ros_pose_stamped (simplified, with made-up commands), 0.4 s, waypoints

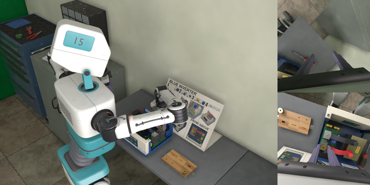R 449 -89 115, 0 0 -100, -32 95 0, 31. L 358 354 178, 32 12 -94, 39 89 24, 80. Base. Camera -339 -1123 1285, 43 69 -58, 84 -55 -4
right_pose: {position: {x: 0.4493, y: -0.0894, z: 0.1149}, orientation: {x: -0.160, y: 0.987, z: 0.001, w: 0.001}}
right_gripper: {position: 0.0313}
left_pose: {position: {x: 0.3584, y: 0.3540, z: 0.1775}, orientation: {x: 0.215, y: 0.961, z: 0.093, w: 0.144}}
left_gripper: {position: 0.0804}
base: {forward: 0.0000, left: 0.0000, turn_left: 0.000}

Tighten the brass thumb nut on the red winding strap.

right_pose: {position: {x: 0.4493, y: -0.0900, z: 0.1145}, orientation: {x: -0.251, y: 0.968, z: -0.001, w: -0.001}}
right_gripper: {position: 0.0003}
left_pose: {position: {x: 0.3583, y: 0.3541, z: 0.1775}, orientation: {x: 0.215, y: 0.961, z: 0.093, w: 0.144}}
base: {forward: -0.0002, left: 0.0000, turn_left: 0.000}
